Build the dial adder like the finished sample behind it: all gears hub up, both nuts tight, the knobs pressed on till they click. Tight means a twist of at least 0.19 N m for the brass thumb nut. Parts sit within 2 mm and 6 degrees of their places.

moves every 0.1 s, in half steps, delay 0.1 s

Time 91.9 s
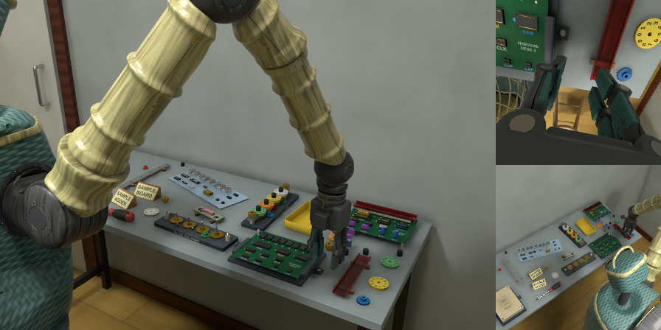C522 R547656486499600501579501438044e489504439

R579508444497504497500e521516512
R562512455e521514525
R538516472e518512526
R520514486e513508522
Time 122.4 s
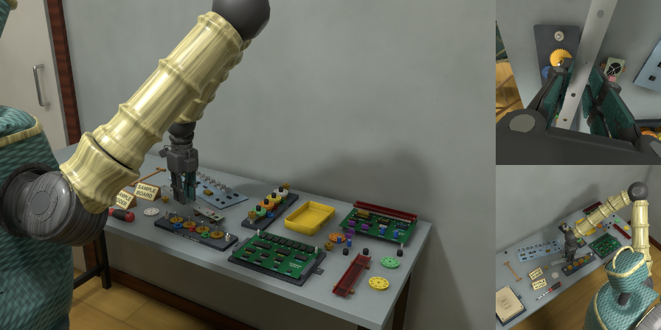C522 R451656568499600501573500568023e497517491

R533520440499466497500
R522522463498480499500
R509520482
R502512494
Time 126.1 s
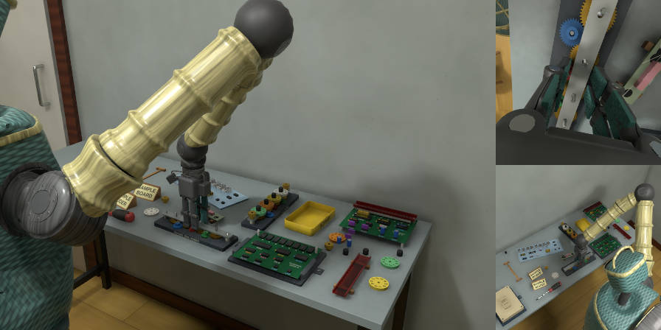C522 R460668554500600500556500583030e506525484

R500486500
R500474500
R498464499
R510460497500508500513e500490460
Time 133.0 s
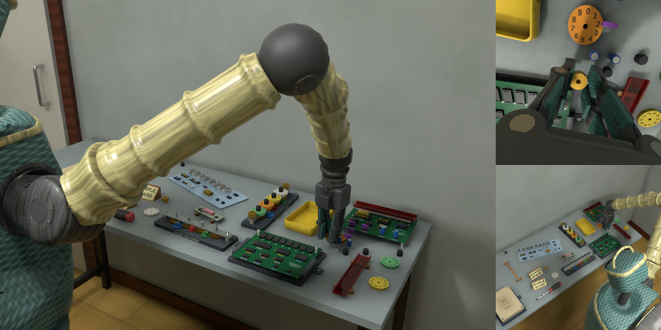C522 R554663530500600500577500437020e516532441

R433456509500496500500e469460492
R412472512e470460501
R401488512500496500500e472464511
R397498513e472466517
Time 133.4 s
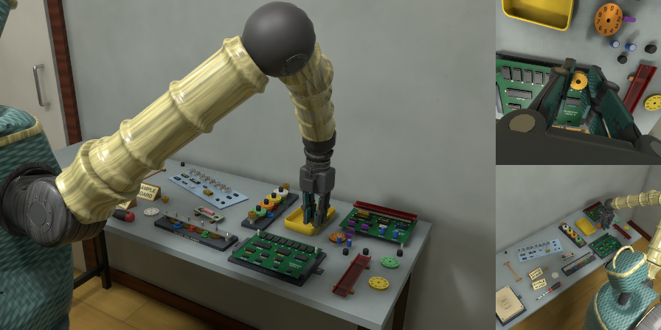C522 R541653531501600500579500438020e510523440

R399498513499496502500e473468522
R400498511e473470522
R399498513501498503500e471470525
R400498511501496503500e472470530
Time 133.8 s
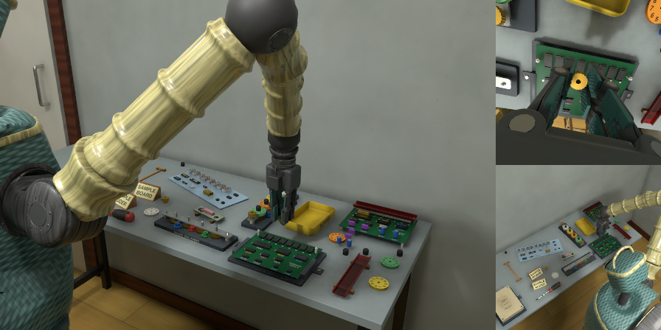C522 R519653534501600500580499440020e503516445

R399500513e470470534
R400502511500496500500e470472540
R408508512e473476543
R421514511501496503500
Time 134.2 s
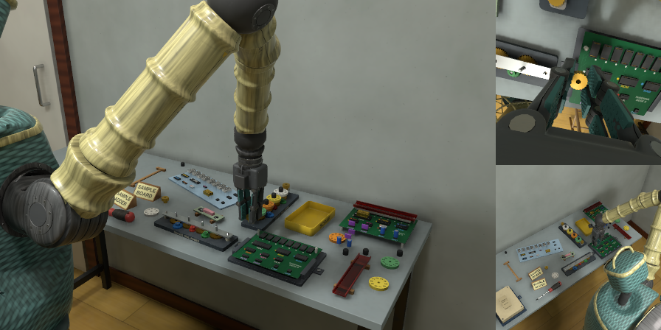C522 R497653536501600500582499442020e495508454

R444520507
R469522503
R487518501
R495508502500500500500
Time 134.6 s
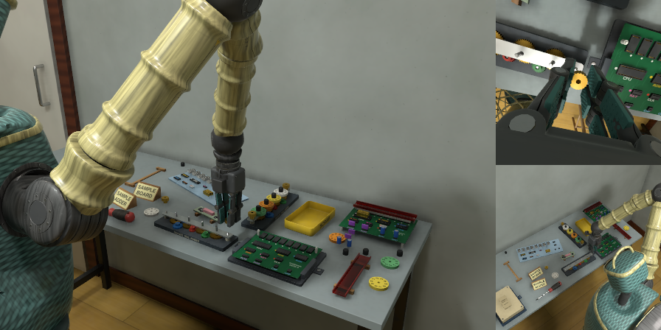C522 R484657537500600500583500444020e492505463

hold
hold
hold
hold
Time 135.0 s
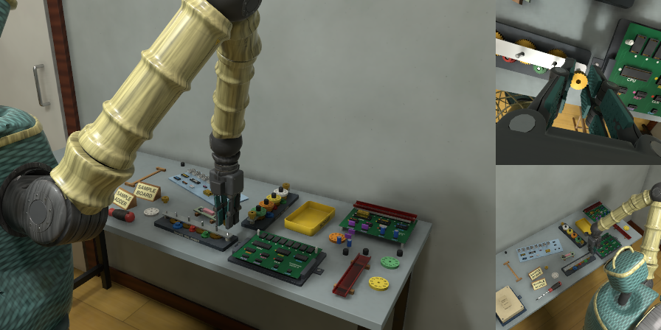C522 R484659538500600500583500444020e491505465

hold
R502500501
hold
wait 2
R498500499
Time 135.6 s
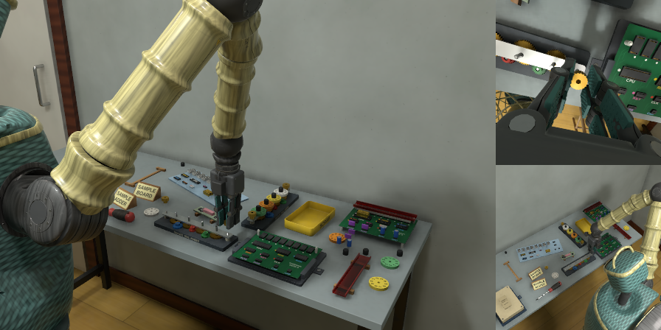C522 R484659538500600500583500444020e492506465

R496502499
R494504498
R496508499
R498510499
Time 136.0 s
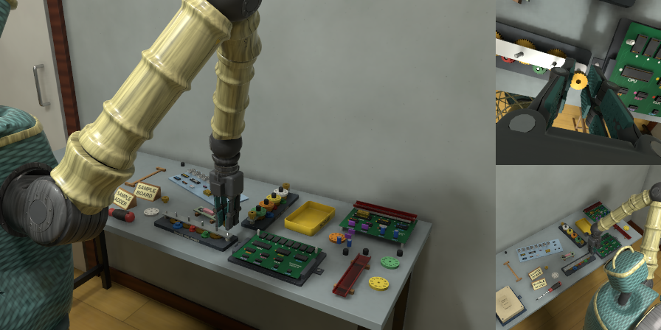C522 R483659537500600500583500444020e491506465

R500510500
R500508500
R498508499
R498508499e504504506
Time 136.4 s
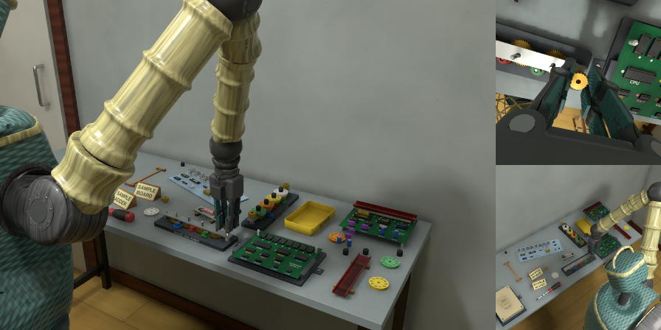C522 R484662537500600500583500444020e491506468

R500510500e506506507
R500508500
hold
hold
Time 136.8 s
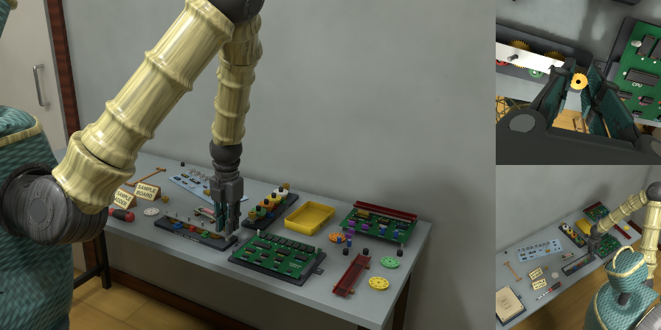C522 R483664537500600500583500444020e492507469

hold
R500498500500540500507
R498498499500578500500e447468544
R498498499498592499500
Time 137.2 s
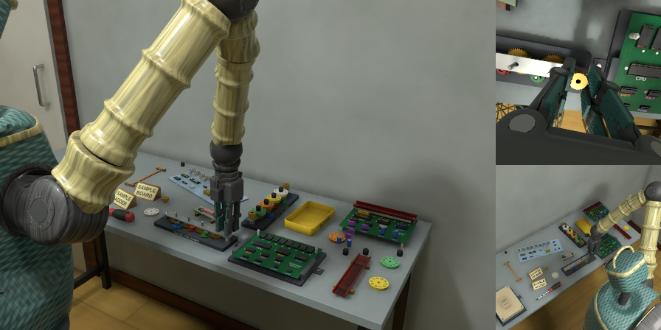C522 R483664537499600500570501428020e490505472

R500498500500592500500
R500498500500592500500e440474552
R500498500498594499500
R500498500498594499500
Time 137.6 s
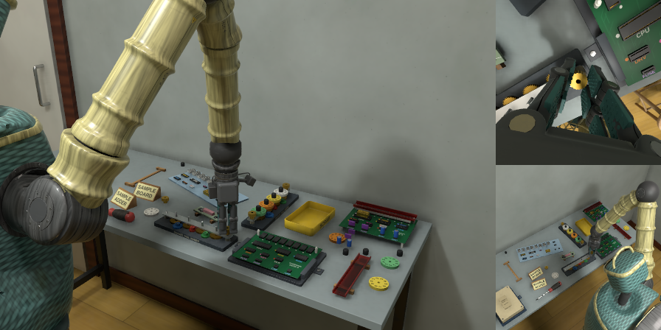C522 R483664537500600500507500400020e477499483

R500498500500592500500e449486545
R500498500500592500500
R502498501500592500500e453492540
R501498503498592499500
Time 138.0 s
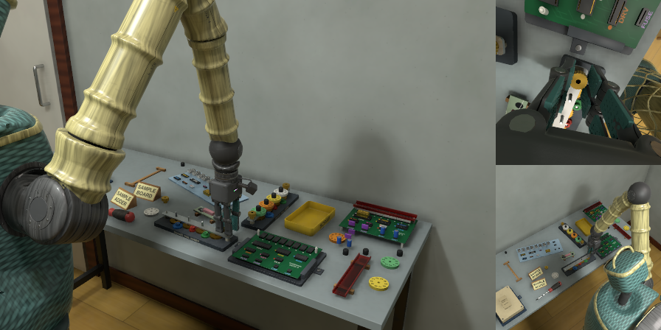C522 R483664537499600500440500420020e466496493

R501498503498578499510e461496535
R501498503501506498508
R500496500501430498500
R499496497500396500500e545506453
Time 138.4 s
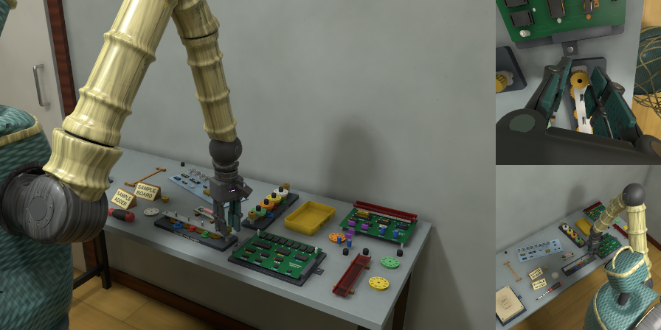C522 R483664538500600500421500438028e460495498

R499496497500390500500e555510446
R500498500499390497500e558514447
R500500500499392497500
R500500500500392500500
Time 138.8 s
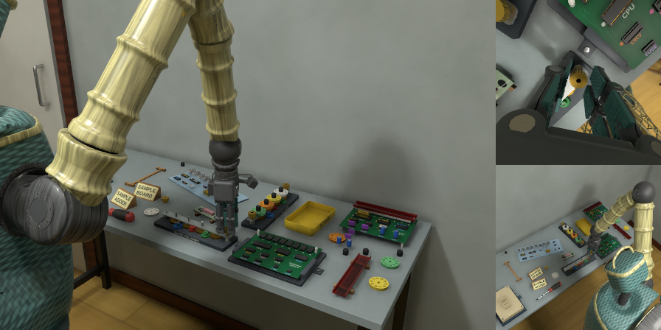C522 R483663537500600500493500400028e471497487

R500500500500392500500
R498500499500392500500e573536438
R498500499500392500500
R500500500500392500500e573548438
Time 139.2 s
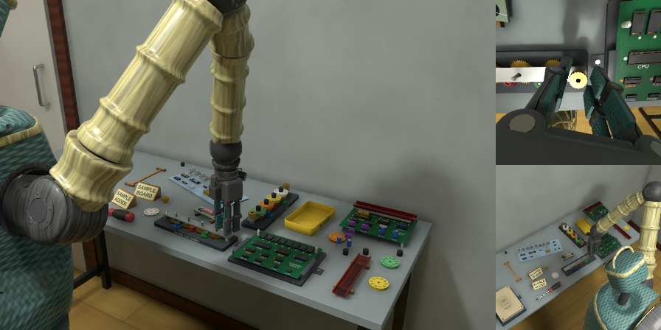C522 R483663537500600500569500428028e486503474

R500500500501392498500e569552441
R497500501501392498500
R498500499500392500500e559554452
R498500499498392499500e556556455
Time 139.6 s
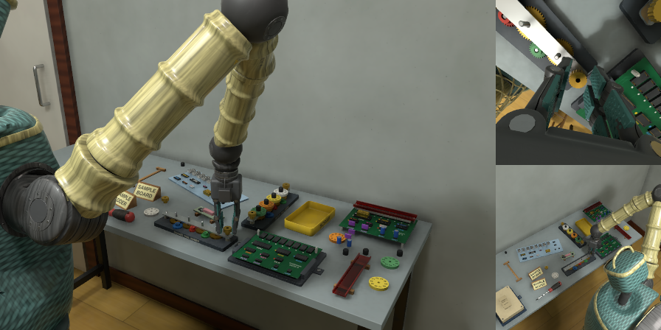C522 R484663537500600500600500503028e501514461

R500502500501392498500
R499502502501390498500e541550466
R497502501500406500489
R498502499500482500500e508512495
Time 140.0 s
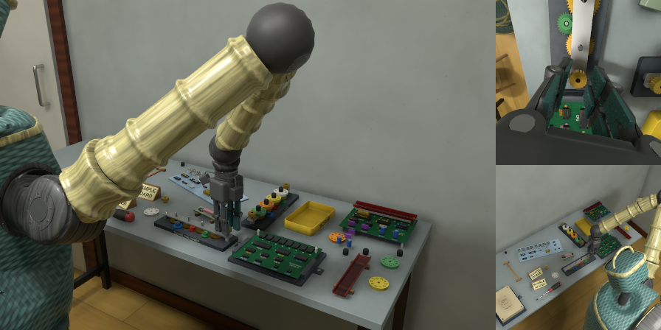C522 R484663538500600500566500575028e512526452

R500502500500562500500
R498500499500600500500e464456533
R498500499500610500500
R500500500499612502496e452448544
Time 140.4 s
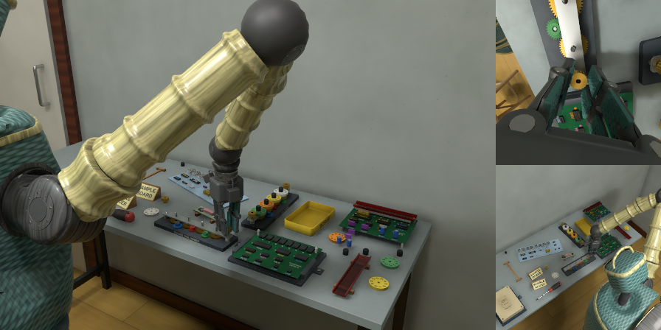C522 R484664537500600500592500540021e510523454

R500500500497612501500e446448546
R500498500498612499500e439446554
R500498500500612500500
R500498500500612500500e427446564
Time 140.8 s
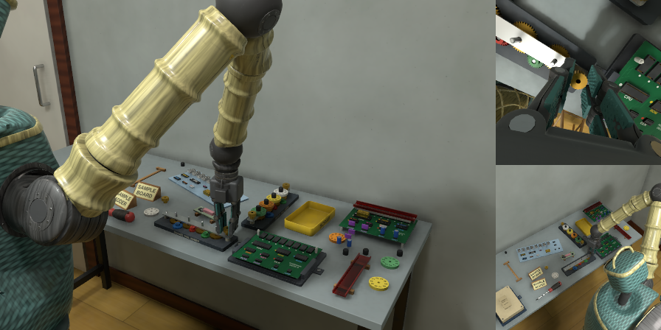C522 R483664537500600500591500458021e499512464

R500498500498610499500
R500498500498608499500e424458565
R500498500498608499500
R500498500500610500500e430470561
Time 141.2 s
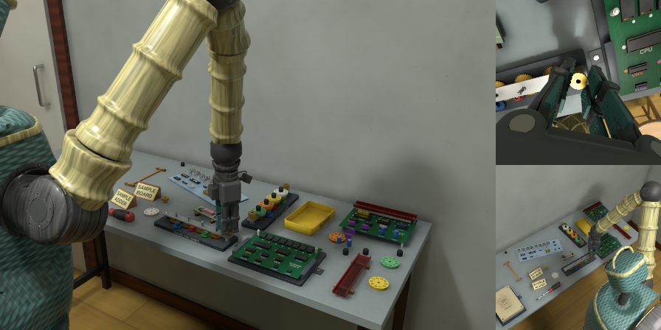C522 R483664537500600500530500405021e484502477

R500498500500610500500
R502498501498610499500
R502498501498608499500e438486551
R502498501500608500500
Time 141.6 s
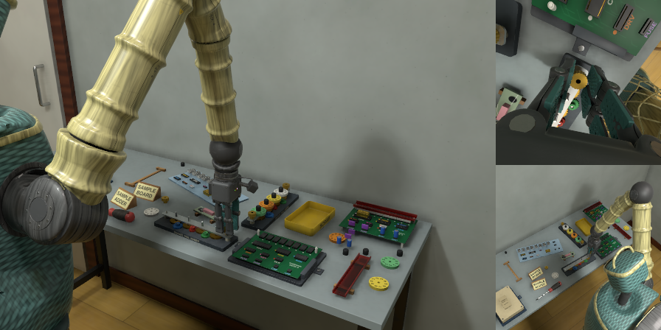C522 R483664537499600500449500414021e469497490

R502498501500604500500
R502498501499568497500
R502498501499524497500
hold
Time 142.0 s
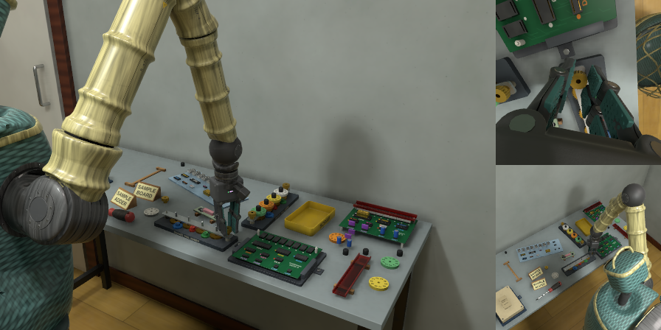C522 R483664537500600500409500459021e459495499

hold
R500500500500500500500
hold
hold
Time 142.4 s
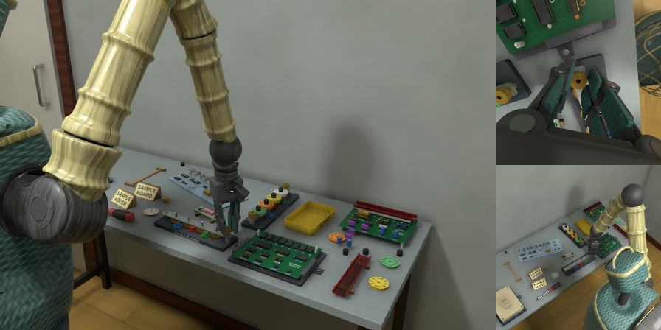C522 R483664537500600500408500460021e459495499

hold
R500500500500500500500
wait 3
R500498500500474500510
R500496500501450498507
R500496500501444498500
